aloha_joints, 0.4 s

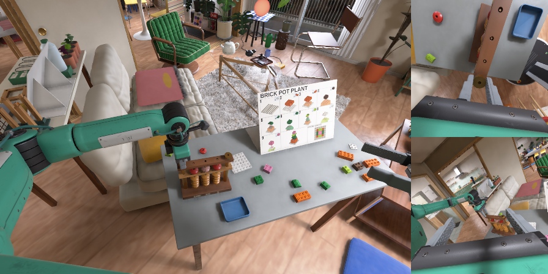R joints -3 28 34 132 -69 80 -18, 414 -296 1222, 43 90 -7, 83 -42 -36, 110. L joints 64 37 -79 105 -112 90 -1, 542 144 962, 0 0 -100, -92 -40 0, 26. Torso joints 760. Base. Head 7 47. Camera 133 9 1550, 67 8 -73, 12 -99 0
[1.111, 0.643, -1.372, 1.826, -1.947, 1.579, -0.015, 0.24, -0.052, 0.481, 0.598, 2.297, -1.206, 1.402, -0.322, 1.00, 0.760, 0.000, 0.000, 0.000, 0.122, 0.822]

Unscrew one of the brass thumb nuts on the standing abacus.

[1.033, 0.626, -1.270, 1.825, -1.995, 1.644, 0.825, 0.00, -0.052, 0.480, 0.598, 2.297, -1.206, 1.402, -0.323, 1.00, 0.760, 0.000, 0.000, 0.000, 0.119, 0.823]
